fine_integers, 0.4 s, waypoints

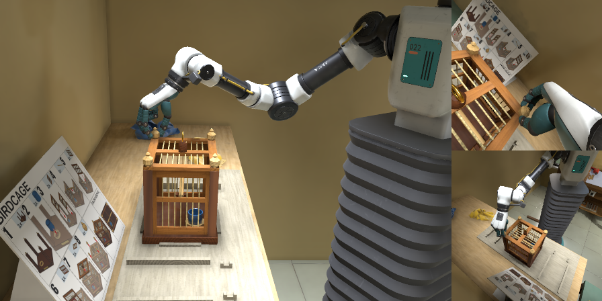R 530 -479 243, 0 0 -100, 98 -21 0, 16, tips 15 32 124, 25 63 125, 6 62 124, -10 40 59, -21 40 54. Base. Camera 1029 574 621, -54 -77 -34, -83 56 5
52968,-47918,24268,24448,19712,-19,1552,1483,3196,12385,2472,6322,12523,568,6176,12409,-972,4020,5906,-2110,3952,5350,0,0,0

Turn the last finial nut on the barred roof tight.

53108,-47936,24272,30510,7527,-35,190,1660,4384,12034,2278,5568,12270,570,5837,12279,-971,4157,5634,-2131,4105,5131,48,-29,0
